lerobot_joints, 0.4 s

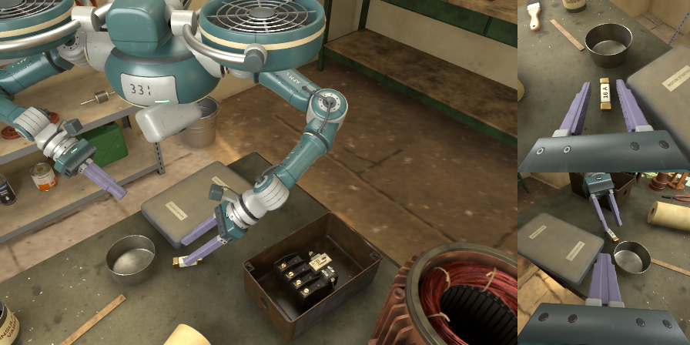R joints 44 64 -57 132 -96 41 -18, 301 -45 134, 25 78 -57, 96 -30 1, 0. L joints 61 61 -85 97 -56 34 -68, 377 117 51, 25 -75 -61, -95 -32 0, 43. Torso joints 615. Camera 885 320 766, -73 -7 -68, -10 100 0
{"right_j1.pos": 43.6, "right_j2.pos": 64.1, "right_j3.pos": -56.8, "right_j4.pos": 131.7, "right_j5.pos": -96.3, "right_j6.pos": 41.4, "right_j7.pos": -18.0, "right_grip.pos": 0, "left_j1.pos": 60.6, "left_j2.pos": 61.1, "left_j3.pos": -85.4, "left_j4.pos": 96.6, "left_j5.pos": -55.9, "left_j6.pos": 34.4, "left_j7.pos": -67.6, "left_grip.pos": 54, "t1.pos": 615.0}

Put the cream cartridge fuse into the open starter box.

{"right_j1.pos": 43.5, "right_j2.pos": 64.0, "right_j3.pos": -56.8, "right_j4.pos": 131.7, "right_j5.pos": -96.4, "right_j6.pos": 41.4, "right_j7.pos": -18.0, "right_grip.pos": 0, "left_j1.pos": 58.7, "left_j2.pos": 59.5, "left_j3.pos": -85.1, "left_j4.pos": 94.6, "left_j5.pos": -55.3, "left_j6.pos": 33.8, "left_j7.pos": -69.8, "left_grip.pos": 54, "t1.pos": 615.0}
